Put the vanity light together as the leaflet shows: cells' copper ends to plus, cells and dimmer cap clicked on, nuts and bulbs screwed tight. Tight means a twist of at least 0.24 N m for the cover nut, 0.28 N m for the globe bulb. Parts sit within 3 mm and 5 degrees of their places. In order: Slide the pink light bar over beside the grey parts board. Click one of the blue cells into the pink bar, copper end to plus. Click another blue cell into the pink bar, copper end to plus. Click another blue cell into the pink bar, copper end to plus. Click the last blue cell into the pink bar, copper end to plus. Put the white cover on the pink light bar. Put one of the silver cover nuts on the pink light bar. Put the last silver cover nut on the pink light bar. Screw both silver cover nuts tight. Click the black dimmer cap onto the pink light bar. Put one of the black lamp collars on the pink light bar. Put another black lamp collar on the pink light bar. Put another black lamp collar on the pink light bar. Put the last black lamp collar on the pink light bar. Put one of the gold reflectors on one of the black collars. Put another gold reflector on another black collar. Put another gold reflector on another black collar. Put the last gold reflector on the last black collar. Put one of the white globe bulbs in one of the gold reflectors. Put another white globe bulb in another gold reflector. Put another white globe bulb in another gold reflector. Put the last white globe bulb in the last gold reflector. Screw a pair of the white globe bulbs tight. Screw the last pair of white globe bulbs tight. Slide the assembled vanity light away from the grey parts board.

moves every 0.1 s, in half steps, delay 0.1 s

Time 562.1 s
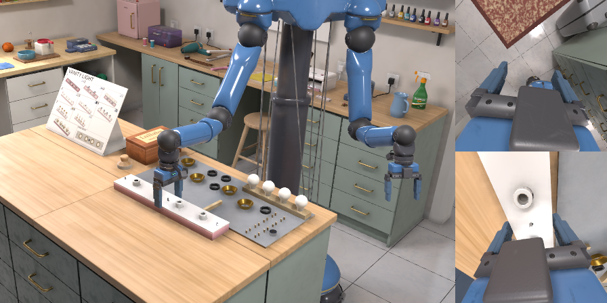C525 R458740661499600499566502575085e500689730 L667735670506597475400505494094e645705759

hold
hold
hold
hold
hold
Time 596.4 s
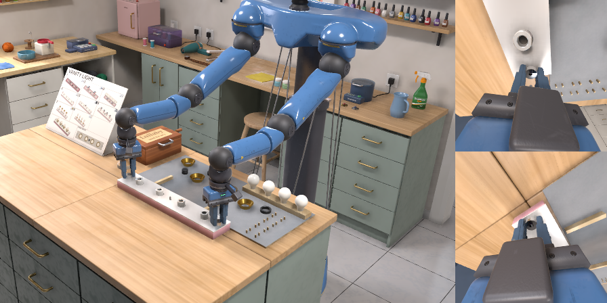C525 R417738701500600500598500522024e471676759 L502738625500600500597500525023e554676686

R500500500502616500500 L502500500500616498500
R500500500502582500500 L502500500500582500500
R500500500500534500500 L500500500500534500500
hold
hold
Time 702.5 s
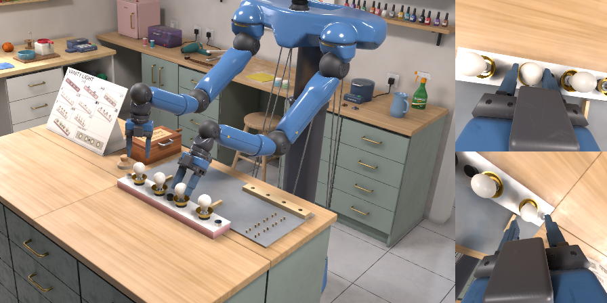C525 R428712692494599492400494496055e477680756 L469726653461580455425501566055e556706718

L500498500
R500498500502504500500 L500492500508496497500
R500496500502510498500 L500482500519490492500
R502494498502518496500 L500470502531482487500
R502492500505526494500 L502460504544474478500
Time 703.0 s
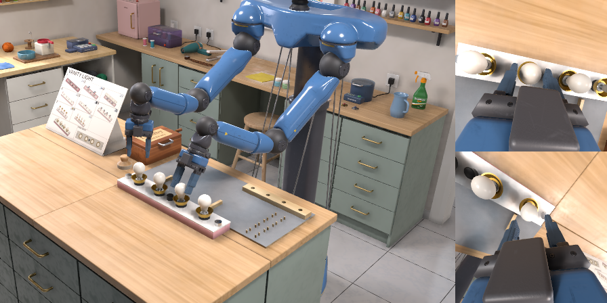C525 R428712691495600493400495504055e477679755 L469722653469588464420496560055e551699714

R502490500507530493500 L501452506549468475500
R502490500507530493500 L501448506545468473500
R502490498505526494500 L503456506537472476500
R502494500504518496500 L504466504526480481500
R502496500502512498500 L504480502515488488500
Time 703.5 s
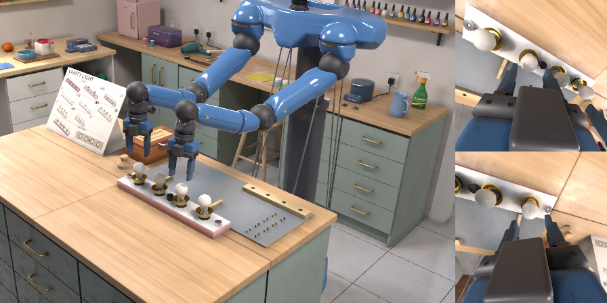C525 R428710691500600500404500528055e475672753 L469711654496600495407498536055e537669701

L502488502509494493500
R500496500500504500500 L502494502504496496500
L500496500502498498500
hold
hold
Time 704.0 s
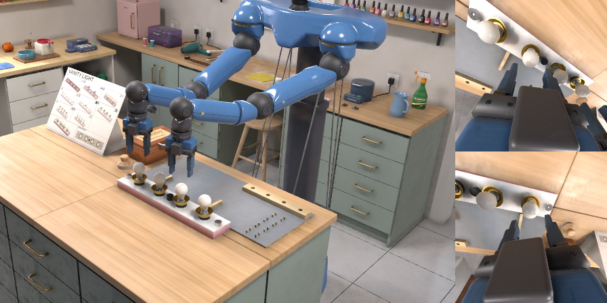C525 R428709691500600500405500532055e475671752 L469709655500600500405500532055e535661699

hold
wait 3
R500504500 L500504500
R500516500e500516500 L502516500e500516500
R502532502e500534500 L502532500e500534500
R500546500e502544500 L500546500e500542500
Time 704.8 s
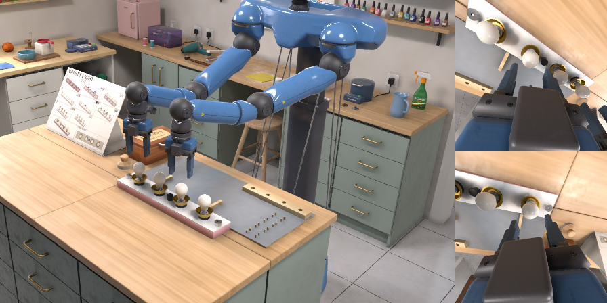C525 R428712691500600500405500532055e475675753 L470712655500600500405500532055e535665699

R500550498e500544500 L498548500e500542500
R500544500e500542500 L500544500e500542500
R500536502e500540500 L502536502e500540500
R502534502e500538500 L502534502e500538500
R502532502e500536500 L500532502e500534500
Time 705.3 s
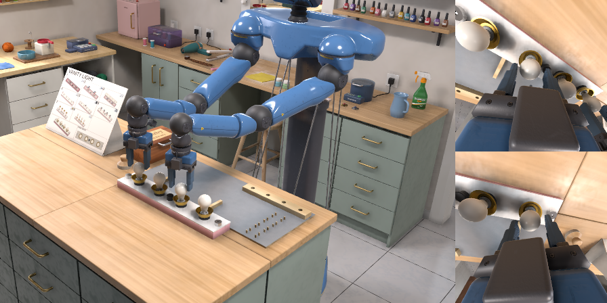C525 R428724691500600500405500532055e475686753 L469724655500600500405500532055e535677699

R500522500e498530498 L500522500e498530498
hold
hold
hold
hold
